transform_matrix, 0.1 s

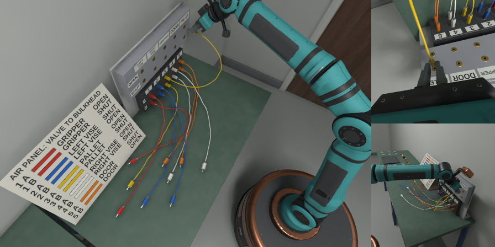R 892 -143 272, 63 8 -77, -13 99 0, 14. Camera 429 518 897, 29 -39 -87, -78 -62 2
matrix: -0.763 -0.125 0.635 0.892 -0.093 0.992 0.083 -0.143 -0.640 0.004 -0.768 0.272; gripper: 0.014

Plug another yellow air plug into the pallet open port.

matrix: -0.763 -0.125 0.634 0.898 -0.093 0.992 0.084 -0.143 -0.640 0.005 -0.769 0.273; gripper: 0.000
